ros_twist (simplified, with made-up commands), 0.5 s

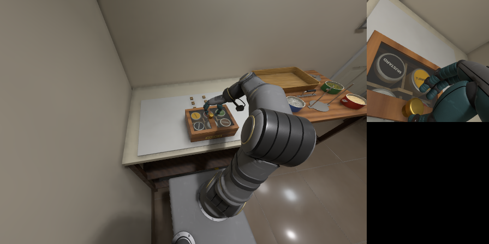R 409 -73 130, 1 0 -100, 46 89 0, 33, tips 12 17 104, 21 62 106, 5 62 106. Base. Camera 14 145 586, 62 -11 -78, -18 -98 0

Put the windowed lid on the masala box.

twist: {linear: {x: -0.033, y: 0.000, z: 0.106}, angular: {x: 0.00, y: 0.00, z: 0.00}}
gripper: {position: 0.043}
thumb: {thumb_x: 0.000, thumb_y: -0.009, thumb_z: 0.000}
index: {index_x: -0.002, index_y: 0.010, index_z: -0.001}
middle: {middle_x: 0.000, middle_y: 0.010, middle_z: -0.001}
cmd_vel: {linear: {x: 0.000, y: 0.000}, angular: {z: 0.000}}
